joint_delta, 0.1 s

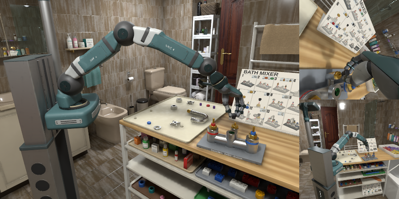R joints 12 46 72 21 -26, 764 -155 1018, 4 -27 -96, 99 14 0, 14, tips 15 34 124, 25 64 125, 6 62 125. Torso joints 671. Base. Camera 358 -923 1359, 6 95 -31, 100 -8 -4

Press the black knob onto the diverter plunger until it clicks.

R505515484502500486t501512496i499493498m500494498 B500500500
